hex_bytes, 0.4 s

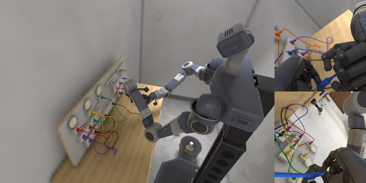R 11 662 816, -98 -19 5, -5 0 -100, 11, tips 17 28 106, 18 66 108, 6 43 74, -10 40 66, -21 39 59. L -19 687 819, -5 100 0, -5 0 -100, 0, tips 18 -36 106, 18 -57 108, 7 -45 63, -10 -42 56, -22 -42 51. Base. Camera 878, 1 59 80, 100 -2 0

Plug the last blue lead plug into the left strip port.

81E8008067F07F57FDE09800800800800800800800800800800800800800800800800800800800800800FFF800800800800800800800800800800800800800800800800800800
